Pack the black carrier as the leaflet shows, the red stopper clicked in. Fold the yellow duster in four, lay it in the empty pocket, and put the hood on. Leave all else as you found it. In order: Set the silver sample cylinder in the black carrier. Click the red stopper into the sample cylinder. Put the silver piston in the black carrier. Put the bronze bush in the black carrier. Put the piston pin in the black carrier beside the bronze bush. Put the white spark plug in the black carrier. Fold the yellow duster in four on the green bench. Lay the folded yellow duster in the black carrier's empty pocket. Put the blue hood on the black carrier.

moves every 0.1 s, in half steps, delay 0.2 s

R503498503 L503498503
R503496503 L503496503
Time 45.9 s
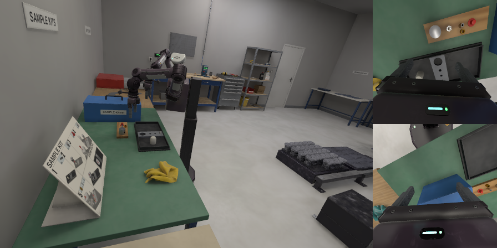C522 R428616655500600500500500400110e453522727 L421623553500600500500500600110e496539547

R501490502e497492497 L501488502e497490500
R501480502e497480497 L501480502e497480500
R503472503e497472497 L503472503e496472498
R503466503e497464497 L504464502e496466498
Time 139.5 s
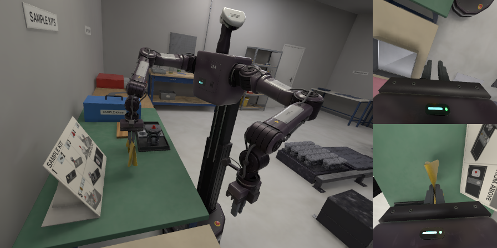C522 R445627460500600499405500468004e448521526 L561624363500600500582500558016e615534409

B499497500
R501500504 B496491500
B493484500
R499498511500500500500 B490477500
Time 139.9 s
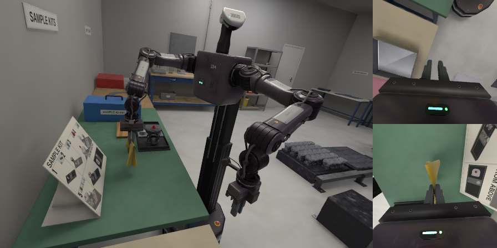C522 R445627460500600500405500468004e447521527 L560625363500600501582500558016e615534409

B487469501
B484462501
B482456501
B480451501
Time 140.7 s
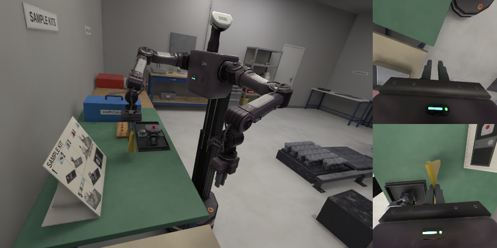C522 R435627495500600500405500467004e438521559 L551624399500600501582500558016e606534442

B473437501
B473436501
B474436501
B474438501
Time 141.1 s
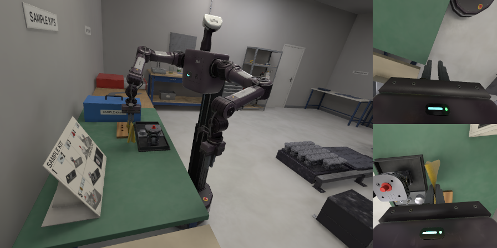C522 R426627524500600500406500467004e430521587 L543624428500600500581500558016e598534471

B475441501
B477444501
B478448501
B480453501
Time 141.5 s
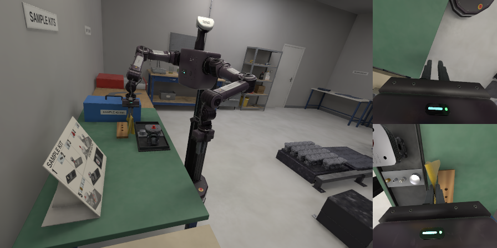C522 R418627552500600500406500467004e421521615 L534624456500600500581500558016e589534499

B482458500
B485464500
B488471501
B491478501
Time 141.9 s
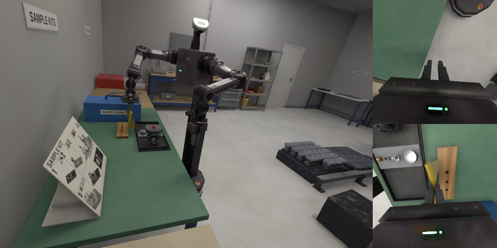C522 R412627573500600500406500467004e414522637 L528624477500600500581500559016e582534522

B494486500
B497494500
hold
hold
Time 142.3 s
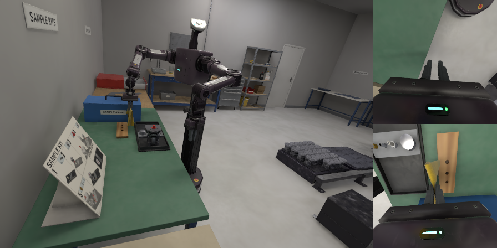C522 R409627582500600500406500467004e411522647 L526624487500600500581500559016e579534532

hold
hold
hold
R500498506
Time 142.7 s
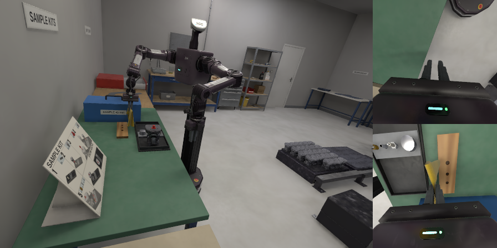C522 R410627580500600500406500466004e411522647 L526625485500600501581500559016e579534533

hold
hold
hold
hold
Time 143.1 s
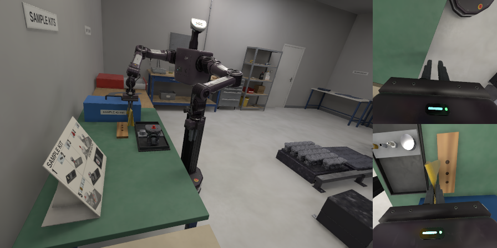C522 R409627581500600500406500467004e411521647 L526624486500600500581500559016e579534533

hold
R506524513
R513550521
R527556525
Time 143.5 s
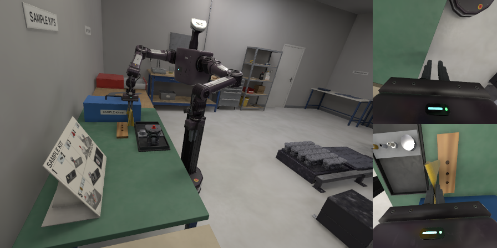C522 R409627581500600500406500467004e411521647 L526624486500600500581500559016e579534533

R541550526498502501500
R556540525497502505500
R563532527496500511500
R565532526494498518500
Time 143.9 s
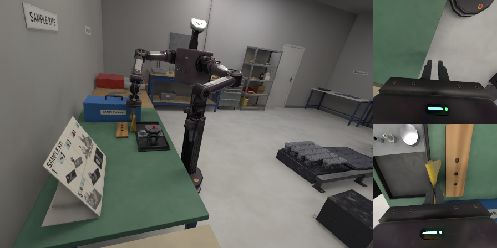C522 R416640586499600500405499467004e410528648 L526624486500600500581500559016e579534533

R562536523491500523500
R559536523490500528500
R558536524491500532500
R558534524489500533500
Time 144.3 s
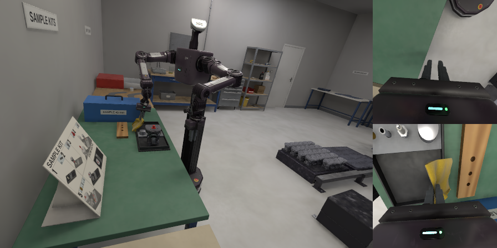C522 R430647591484599494407483468004e412532647 L526624486500600500581500559016e579534533

R557530523489500533500
R555526521489500530500
R550524518490500528500
R544520517491498523500
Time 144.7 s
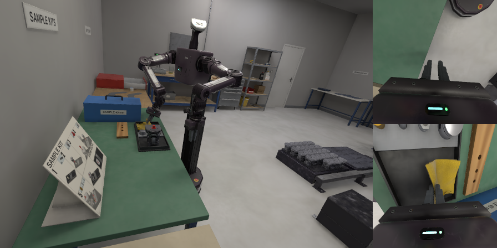C522 R443655595461591487414459470004e421541637 L526624486500600500581500559016e579534533

R537516515493498519500
R520508511495500512500
R507502505
L500498503
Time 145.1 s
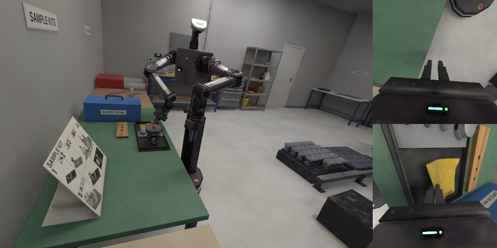C522 R452659598447583481422444472004e434553630 L526624486500600500581500559016e579534533

hold
hold
R501498504
R501498504500500500526
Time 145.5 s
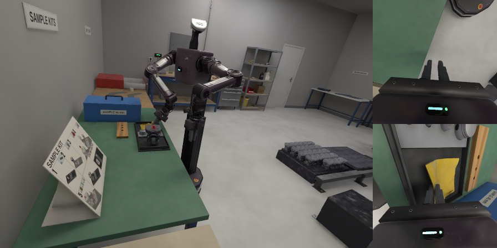C522 R452659598446582481423443473004e436554630 L526624486500600500581500559016e579534533

hold
hold
hold
hold
hold
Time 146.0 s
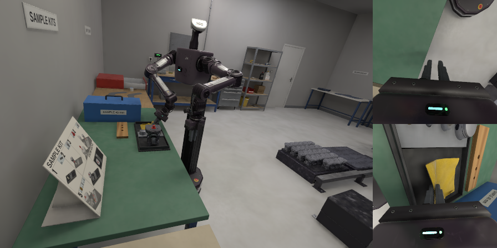C522 R452659598446582481422443473004e436554630 L526624486500600500581500559016e579534533

hold
hold
R508488503
R522472507
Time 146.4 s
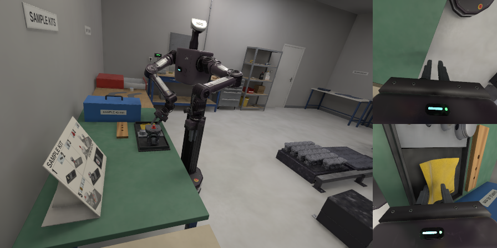C522 R452659598446582481422443473030e436554630 L526624486500600500581500559016e579534533

R532458509503500497500
R533450511505502490500
R525442510509502474500e456436504
R513430509516502452500e417390527
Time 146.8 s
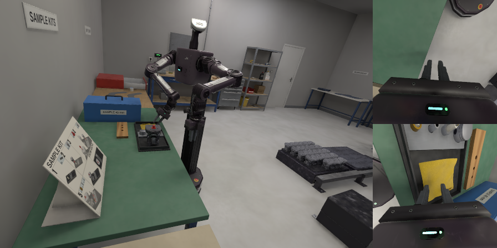C522 R458652599448584482421445472030e436553629 L526624486500600500581500559016e579534533

R504420507516508449500e415384542
R495418507508520467500e448404532
R471432515504532483520e462430533
R433454526502540490500e451452556
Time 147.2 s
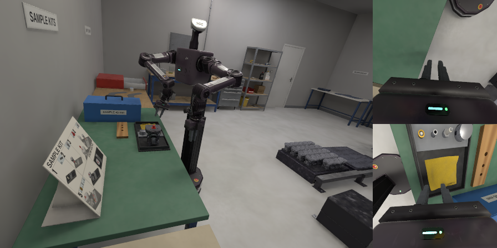C522 R460637601475597493407474473030e423534633 L526625486500600500581500559016e579534533

R401468535501546492500
R382472544501550492500
R373472546499552493500
R375472545499554493500
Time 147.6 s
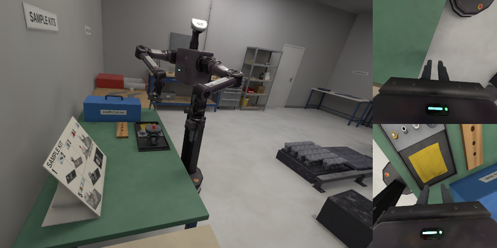C522 R443627606482598501402482503033e411522647 L527625486500600501581500559016e579534533

R378470542498554491500
R379470541496552493500
R379470541496552495500
R377470541496552495500e497486561
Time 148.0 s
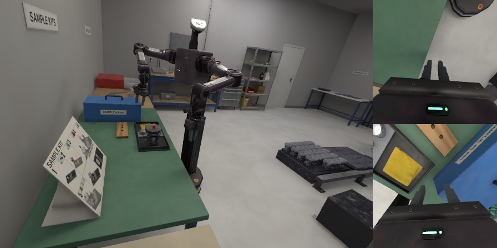C522 R415621616489599505411488543050e402517671 L526624486500600500581500559016e579534533

R377472541495552494500
R377472541493552495500
R378472542495552497500
R382472541495550497500
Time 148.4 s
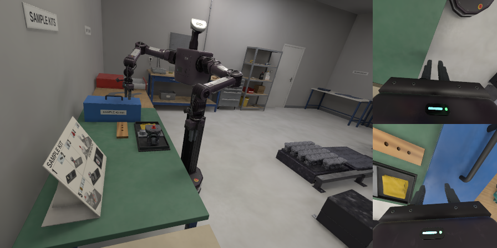C522 R388614624496600504434494575050e401515687 L526624486500600500581500559016e579534533

R398474532495542497500
R426480524496532498500
R456488517498520501500
R482496507
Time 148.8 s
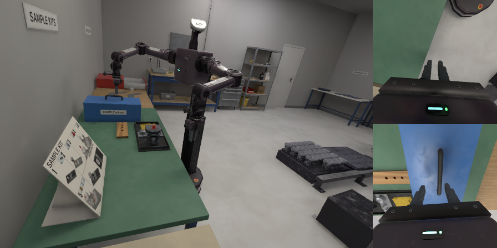C522 R363609632500600501464499593050e401516691 L526624486500600500581500559016e579534533

hold
hold
R503498503
hold
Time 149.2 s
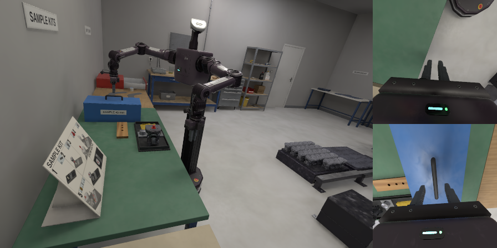C522 R359608633500600500470500595050e401516690 L526624486500600500581500559016e579534533

hold
hold
R504498502
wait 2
R500500503
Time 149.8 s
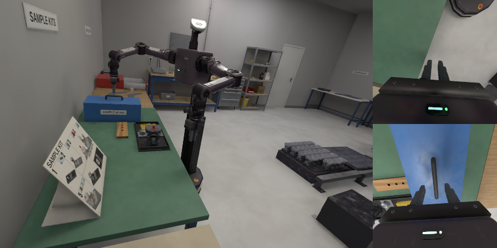C522 R360608633500600501470499595050e401516691 L526624486500600500581500559016e579534533

R500504503
R501518504
R501534504
R502544506
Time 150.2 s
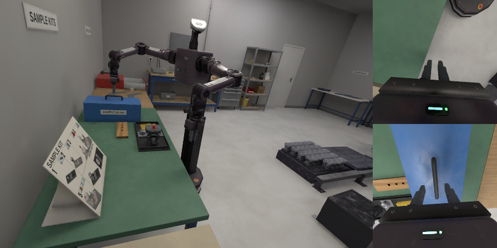C522 R360609632500600500470499595050e401516690 L526624486500600500581500559016e579534533

R501544504497500500500
R501540504
R501534504e498512486
R500518503
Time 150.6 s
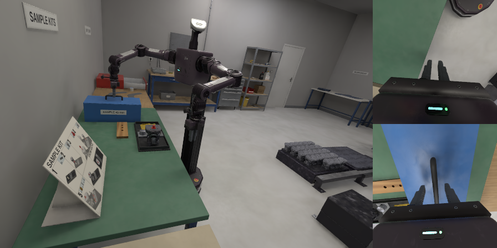C522 R360618633500600500470500595050e400520689 L526624486500600500581500559016e579534533

hold
R503500503
R503498503500500500460
R501498504500500500460
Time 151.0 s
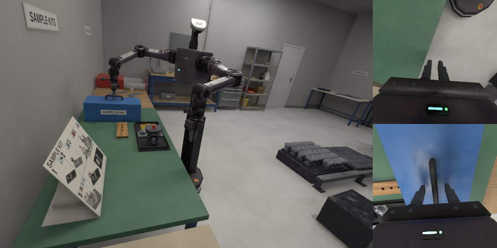C522 R360622633500600500470500595050e400521688 L526624486500600500581500559016e579534533

R500498503500500500460
hold
R503500503500500500460
R503500503500500500471
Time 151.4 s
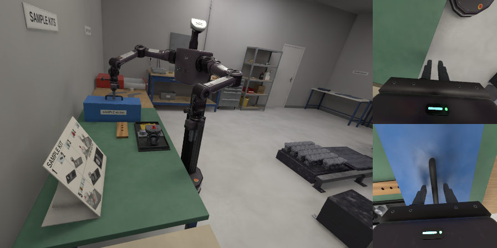C522 R360622633500600500470500595036e400521688 L526624486500600500581500559016e579534533

hold
hold
hold
hold
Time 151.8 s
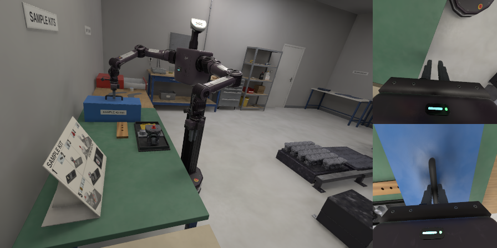C522 R360622633500600500470500595014e400521688 L526624486500600500581500559016e579534533

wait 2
R501472502500502500500
R501442502500506500500
R506410498498518501500
R516396494498532501500
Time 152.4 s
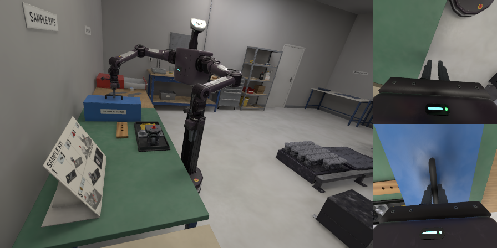C522 R360618633500600500471500596013e400521689 L526624486500600500581500559016e579534533

R543410473498538501500e505456493
R572438451500538500500e506454476
R591456437500538500500e507456465
R600464426500540500500e507462457
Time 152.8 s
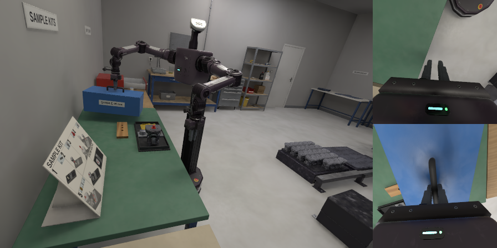C522 R366600629500600500496500600014e401513692 L526624486500600500581500559016e580534533

R605466425499542498500e510464444
R604466428499542498500e511468440
R606464430499540498500e516466433
R606464430499540498500e524460427
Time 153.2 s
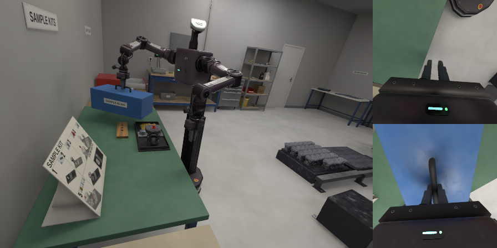C522 R388593612499600500529500596014e403504684 L526625486500600501581500559016e579534533

R603466429500542500500e528466423
R604464428500542500500e534468417
R604466428499540498500e540472418
R604466428499540498500e547472420
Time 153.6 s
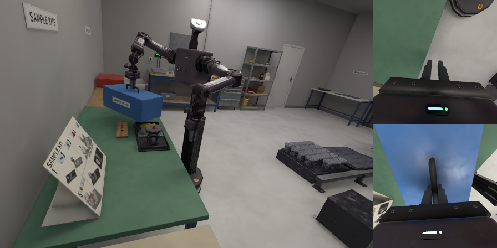C522 R411586596499600501559500580014e408496670 L526624486500600500581500559016e579534533

R603466429499542498500e554478419
R603464429498542501500e563478419
R600466432498540501500e569482421
R594470437497536500500e562498428
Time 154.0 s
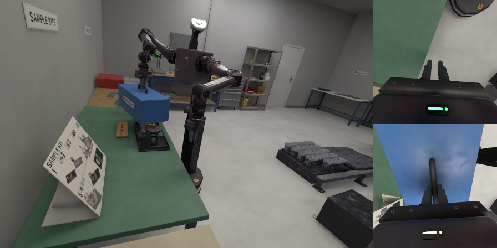C522 R434580579500600501583500556014e418490652 L526625486500600500581500559016e579534533

R569486454499526498500e541516443
R542510475499516498500e526522459
R515540493e509530474
R500564503e499538477
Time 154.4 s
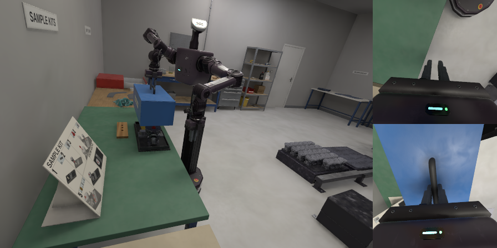C522 R452576566500600501594500534013e430489638 L527625486500600500581500559016e579534533

R498576507e497546476
R501580504e500546476
R503582503e503548476
R502578506e504546478
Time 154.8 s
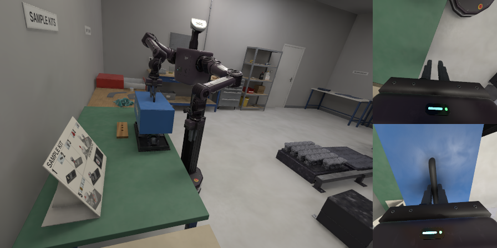C522 R453592565500600500595500532013e429497634 L526624486500600500581500559016e579534533

R502566506e507540481
R500548506e507536483
R500524506e506520489
R501504507e506508492
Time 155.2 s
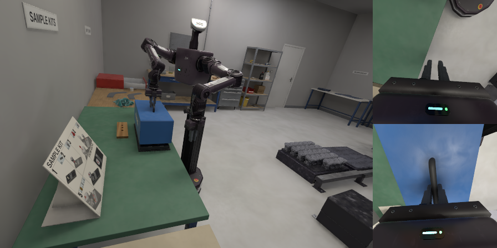C522 R453609565500600500595500533013e429507630 L526625486500600501581500559016e579534533

Re506500495
hold
hold
hold
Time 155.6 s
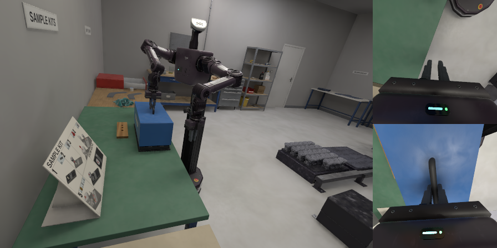C522 R453611565500600500595500533013e429509629 L526624486500600500581500559016e579534533

R500500506500502500500
R500504506
R500506506
R500506506
R500506506
